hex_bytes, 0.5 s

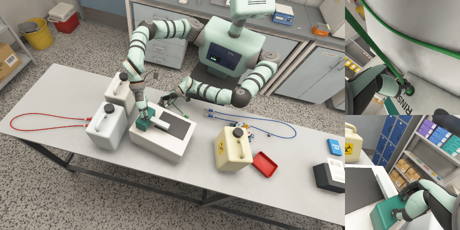R -46 650 405, 19 98 -3, 4 -4 -100, 30, tips 12 18 104, 20 62 105, 4 59 105. L 27 800 531, -36 20 -91, 85 -34 -41, 0, tips 14 -39 103, 21 -43 106, 5 -36 101. Base. Camera 853, 9 85 52, 99 -11 0

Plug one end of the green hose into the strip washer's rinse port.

8067F27F88008008007848047F080480080080080982F7F47F77FE7EC8008008009757FA8978017F873F7F27FB725803800800800
